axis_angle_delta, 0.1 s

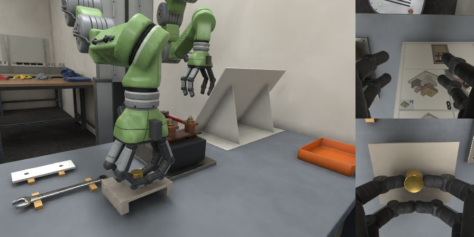R 590 -143 44, 0 0 -100, -21 98 0, 18, tips 18 -17 131, 18 17 131, -18 6 126, -18 -7 126. L 250 190 168, 0 -1 -100, -20 98 0, 72, tips 18 44 146, 18 -44 147, -18 -44 147, -18 44 147. Base. Camera 948 -262 271, -86 45 -25, 46 89 5

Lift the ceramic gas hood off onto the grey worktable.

right position: 0.0 0.1 -0.8; rotation: -0.66 0.75 0.04 0.1; gripper: 0.3; thumb: 0.0 0.8 -0.4; index: 0.0 -1.5 -0.8; middle: 0.0 -0.3 -0.2; ring: 0.0 0.2 -0.1
left position: 0.0 0.0 0.0; rotation: -0.35 -0.94 0.00 0.1; gripper: 7.3; thumb: 0.0 -0.1 0.0; index: 0.0 0.0 0.0; middle: 0.0 0.0 0.0; ring: 0.0 0.0 0.0
base: 0.0 0.0 0.0
